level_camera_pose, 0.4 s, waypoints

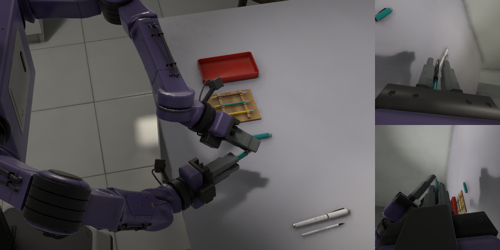R 89 1088 851, 80 1 60, 11 98 -15, 10. L 133 1079 895, 79 61 -4, 47 -64 -60, 20. Camera 1983, 0 75 66, 100 1 0
R522772463580501560511598485010 L533770474579561496547436440020

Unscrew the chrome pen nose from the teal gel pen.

R522772463580501560452561563000 L533769474578562496547436439020
